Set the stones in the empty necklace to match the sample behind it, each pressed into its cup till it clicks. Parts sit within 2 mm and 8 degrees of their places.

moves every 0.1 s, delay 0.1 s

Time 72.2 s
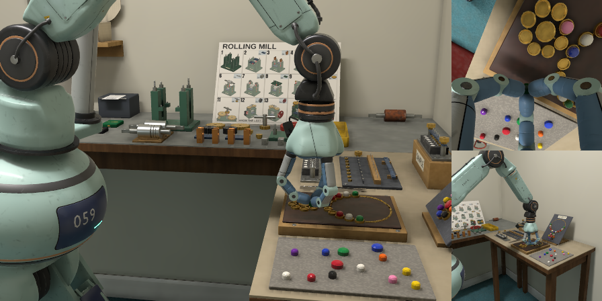C516 R537588469500600500599500490006t500489632i510505632m491505632e479462480

R508506525500498500500t500510493i486492488m513492489
R505507515501498500500
R502505507t500511492i485492487m515492488
Ri484491486m515491487
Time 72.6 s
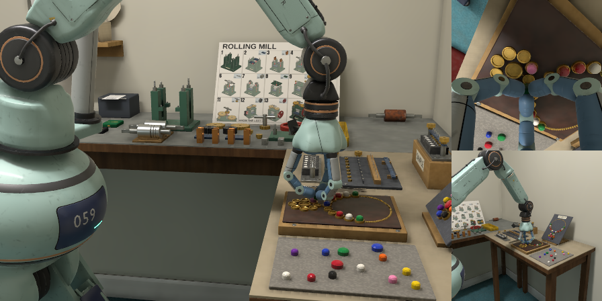C516 R540591479499600500600501493006t500489632i510505632m491505632e481464484

R500500500
Rt500512491i483490485m516491486
Rt500513490i482490484m517490485
R500504499
R500507499
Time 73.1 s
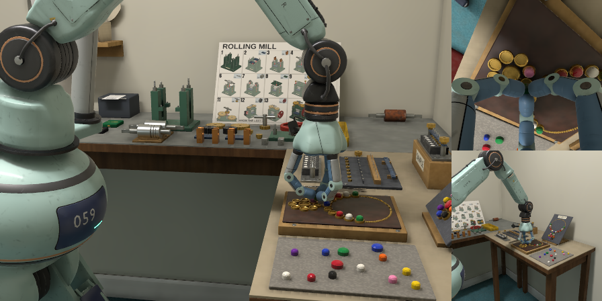C516 R540591479500600500600500493006t500489632i510505632m491505632e482464484

R500508500
R500508500
R500508500
R500510500
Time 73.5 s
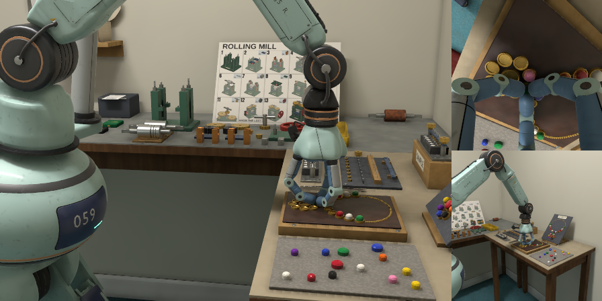C516 R540594479500600500600500493006t500489632i510505632m491505632e483466484

R501510500500500500500m518490484
R500509500
R500503500
R500498500
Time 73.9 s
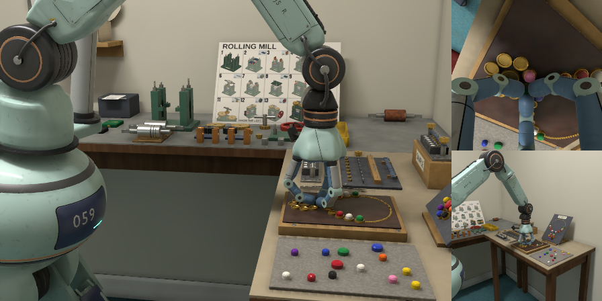C516 R540594479500600500600500493006t500488632i510505632m491505632e483466484

R500497500
R500497500
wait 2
R500498500t500507495i490495492m510494492
R500499500t500500499i499500500m501500500
Rt500498500i502501500m498501500
R500497500t500496500i504502500m496502500
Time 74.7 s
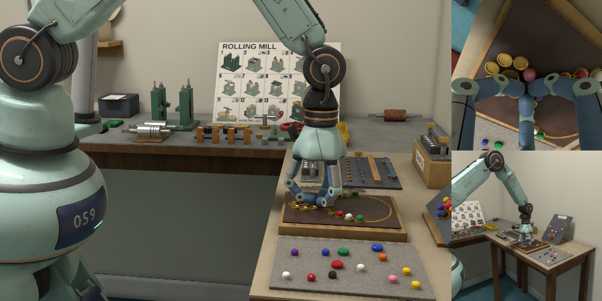C516 R540593479500600500600500493006t500488632i510505633m491505633e483465484

R500493500t500494500i506503500m494504500
R500490499t500496500i504503500
R501490492500498500500
R502493483500496500500
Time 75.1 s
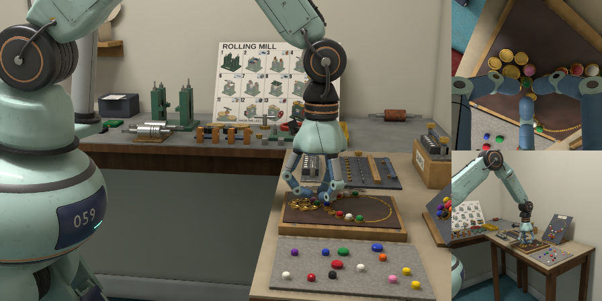C516 R541590478500600500600500494018t500483632i515508633m485508633e481463483

R503496471500496500500
R505499461500496500500
R506500455500496500500
R505500453500496500500
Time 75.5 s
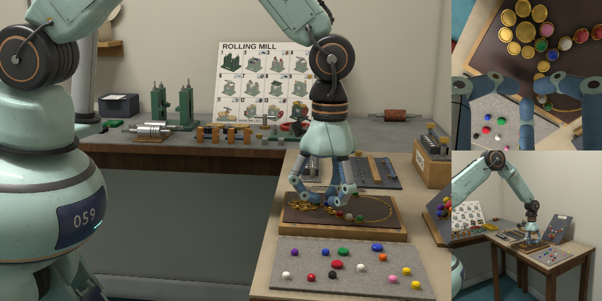C516 R543589462500600500600500500019t500483632i515509633m485509633e481465476

R505500453500496500500
R506500452499495500500
R506502452499495500500
R506503454500496500500
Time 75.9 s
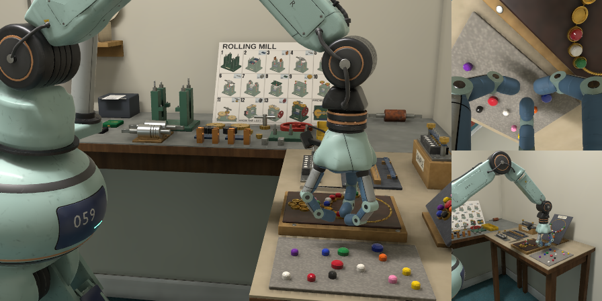C516 R546589441500600500600500507019t500483632i515509633m485509633e482471466

R505509457500497500500
R505515464499497500500
R503515474499497500500
R502512485499497499500
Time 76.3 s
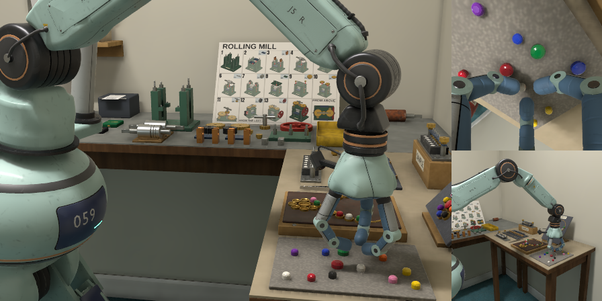C516 R548594425499600500599501512019t500483632i515509633m485509633e485480458

R501507493
hold
R500501500500500500500
hold
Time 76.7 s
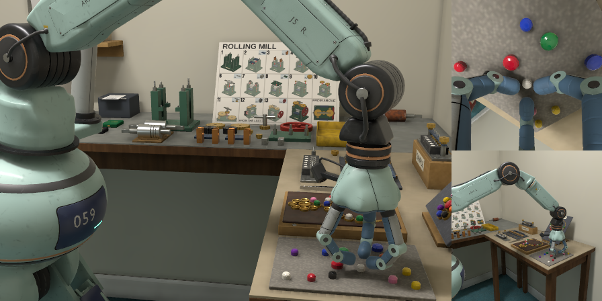C516 R548596423500600500599500514019t500483632i515509633m485509633e485482457

Rt500505500i495497500m504497500
R500505501
R500510501t500505500m504497500
R500508501t500504501i495497500m505498500
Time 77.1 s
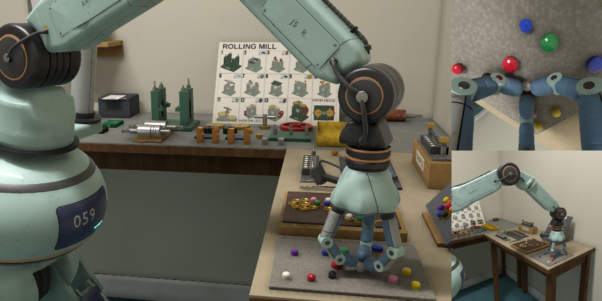C516 R548598423500600500599500514009t500487632i511506633m489506633e486483457

Rt500504500i495497500m505498500
R500501500t500501498i496498497m504498497
Rt500502497i496498495m504497495
Ri496498496m504497496
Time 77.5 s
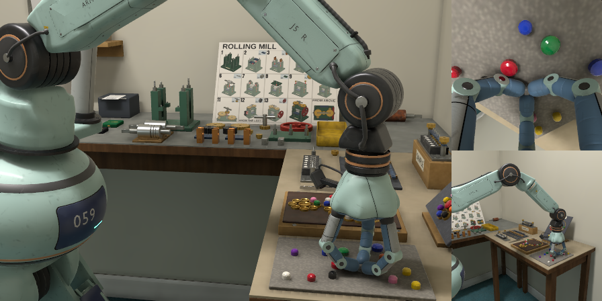C516 R548599423500600500599500514006t500488632i509505632m490505632e486484457

R500500500
R500494500t500503498i495497497
R500488501500501500500t500504498m505497497
R500482509500506500500t500504497i494496495m506497496
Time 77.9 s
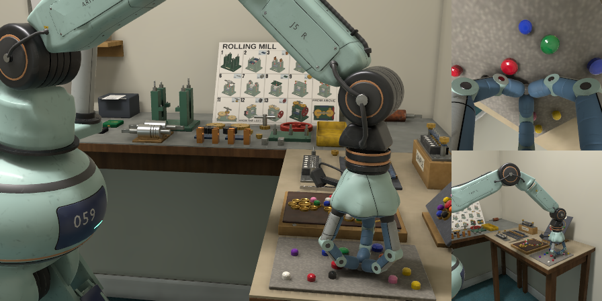C516 R548596423500600500599500513006t500488632i509505632m490505632e485482457

R499480520500510500500
R498482533500512500500t500505497i493495495m507496495
R497487543500513501500t500506496i492495494m508495494
R497493550500514501500
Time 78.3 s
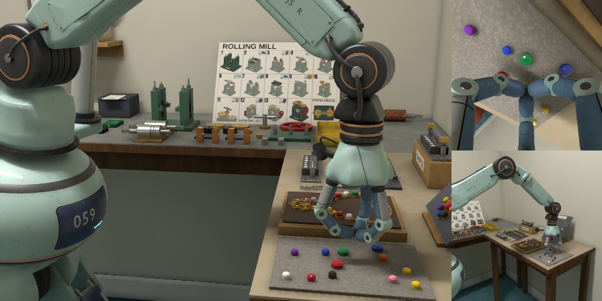C516 R547589437500600500600500496006t500488632i509505632m490505632e483473465

R497498552500515500500t500507495i491494493m509495493
R497501553500515500500t500508495i490494492m510494493
R497501552501514500500
R498502548501513500500t500509494i489493491m511493491
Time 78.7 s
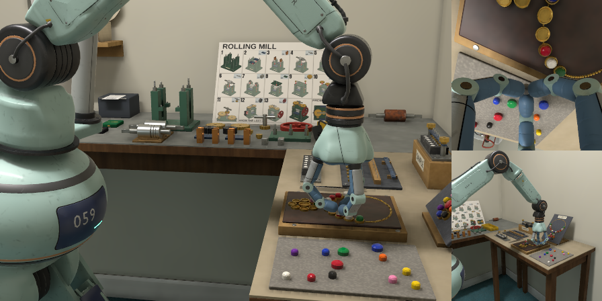C516 R546588460500600499596500474006t500489632i509505632m490505632e482467476

R498504540501512500500i488492490m512493490
R498506528500510500500
R499507517500508500500t500510493i487492489m513492489
R500505508501505500500
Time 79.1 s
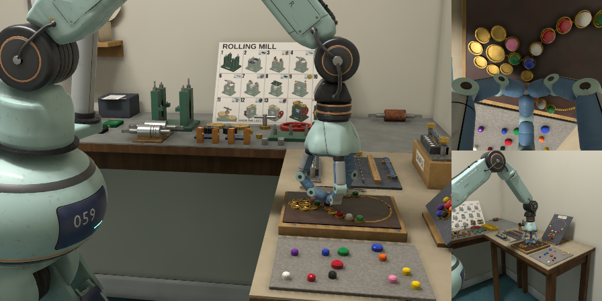C516 R545591473500600499591499459006t500489632i509505632m490505632e483466482

R500502502t500511492i486491488m514491488
Rt500512491i485490487m515491487
hold
Rt500513490i484490485m516490485
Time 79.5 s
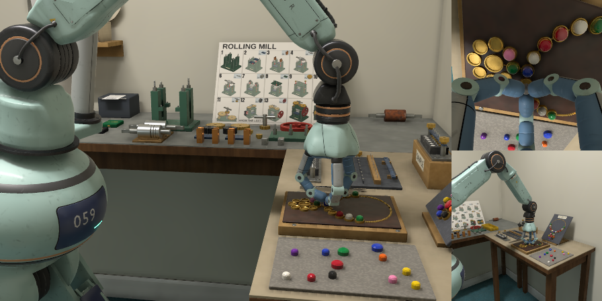C516 R545591474500600500591500458006t500489632i509505632m490505632e483466482

R500504499
R500507499i483489484m517490484
R500509500
R500508500
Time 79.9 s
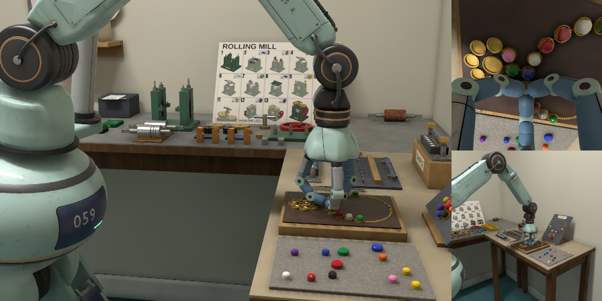C516 R545594474500600500591500458006t500488632i509505632m490505632e484468481

R500508500
R500511500
hold
R500509500
R500504500
